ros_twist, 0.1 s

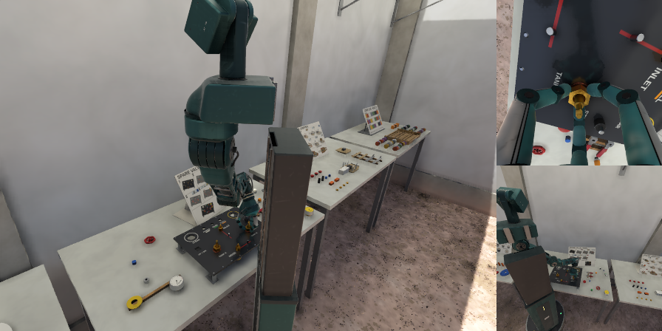R -38 -409 82, 0 0 -100, 61 -79 0, 28, tips 0 -23 152, 19 11 152, -20 11 152. Base. Camera -4 644 899, -2 -91 -42, -100 0 4

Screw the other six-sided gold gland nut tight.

twist: {linear: {x: 0.000, y: 0.000, z: 0.000}, angular: {x: -0.04, y: -0.03, z: -0.28}}
gripper: {position: 0.015}
thumb: {thumb_x: 0.000, thumb_y: -0.050, thumb_z: 0.010}
index: {index_x: 0.060, index_y: 0.040, index_z: 0.030}
middle: {middle_x: -0.060, middle_y: 0.030, middle_z: 0.020}
cmd_vel: {linear: {x: 0.000, y: 0.000}, angular: {z: 0.00}}
